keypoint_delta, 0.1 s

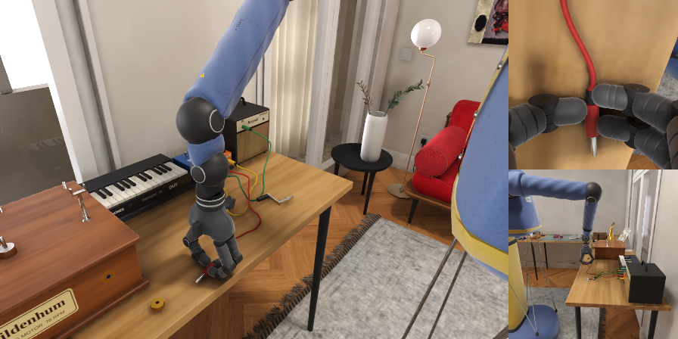R -98 572 570, -4 100 -2, 83 2 -56, 6, tips 0 -17 158, 15 8 160, -15 14 159. Base. Camera 1355, 0 48 88, 100 0 0

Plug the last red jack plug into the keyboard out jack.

R500499500504501497495501503t500518489i500487492m500485492 B500500500
